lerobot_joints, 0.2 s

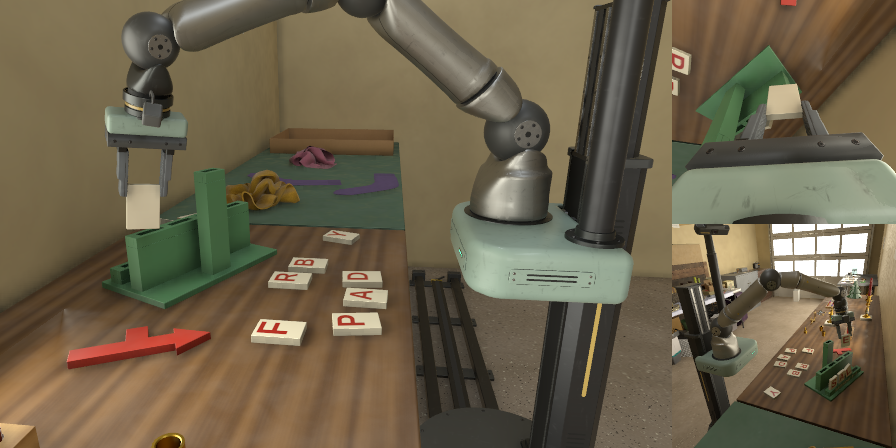R joints -9 45 29 71 -36 63 -80, 660 241 196, 22 -11 -97, 81 57 12, 49. Torso joints 457. Base. Camera 275 971 374, 10 -95 -30, -99 -11 0
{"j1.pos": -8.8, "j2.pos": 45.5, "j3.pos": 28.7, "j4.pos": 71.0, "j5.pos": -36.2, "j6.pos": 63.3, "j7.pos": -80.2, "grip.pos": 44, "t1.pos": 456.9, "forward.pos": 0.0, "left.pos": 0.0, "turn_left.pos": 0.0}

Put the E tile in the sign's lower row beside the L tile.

{"j1.pos": -4.5, "j2.pos": 49.9, "j3.pos": 32.4, "j4.pos": 64.4, "j5.pos": -39.4, "j6.pos": 65.5, "j7.pos": -105.8, "grip.pos": 35, "t1.pos": 456.8, "forward.pos": 0.0, "left.pos": 0.1, "turn_left.pos": 0.0}
